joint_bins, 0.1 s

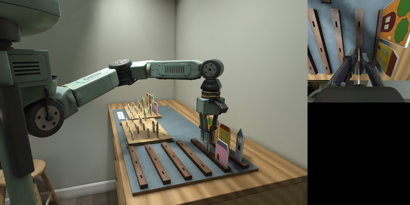R joints 0 106 89 89 74 91 45, 610 -393 84, 0 0 -100, 71 -70 0, 16. Torso joints 618. Base. Camera -54 -545 369, 84 49 -23, 50 -87 -1

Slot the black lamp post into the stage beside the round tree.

128 128 128 128 128 128 128 34 128 128 128 128
